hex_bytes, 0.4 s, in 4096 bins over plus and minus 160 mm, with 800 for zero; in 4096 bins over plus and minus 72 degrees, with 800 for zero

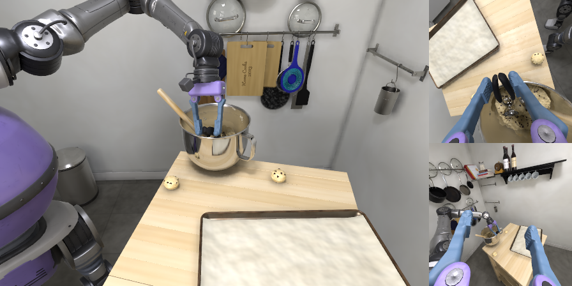R -364 -62 272, 87 7 49, 43 41 -81, 100. L -21 348 577, 2 92 -39, -95 14 27, 32. Camera 551, -1 56 83, 100 1 0

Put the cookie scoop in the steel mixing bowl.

8008008008008008000007FA7FF8057F97F27FB464
